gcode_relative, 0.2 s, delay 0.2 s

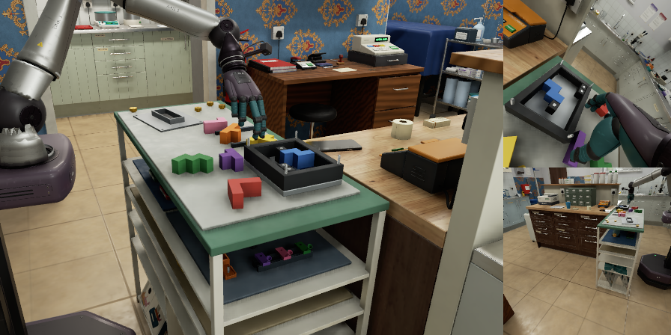R 569 -99 974, 1 0 -100, 10 -100 0, 84, tips 15 -3 125, 24 96 125, 6 97 125, -10 40 66, -22 39 60. Base. Camera 236 -1030 1294, 32 86 -40, 94 -34 2

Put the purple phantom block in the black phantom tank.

G91 G1 X-1.8 Y1.8 Z-17.4 A0.0 B0.0 C0.0 S84.3
